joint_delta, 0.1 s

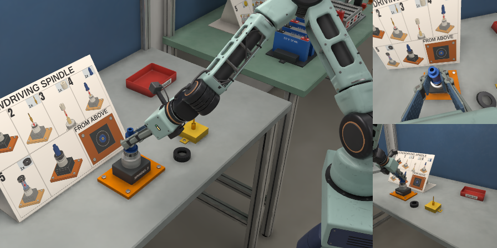R joints 53 49 67 124 -120 48 -74, 618 -42 134, 69 -16 -71, -23 -97 -1, 26. Torso joints 382. Camera 259 983 977, 16 -79 -59, -97 -22 3

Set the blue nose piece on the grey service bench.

R501492504499511497495474
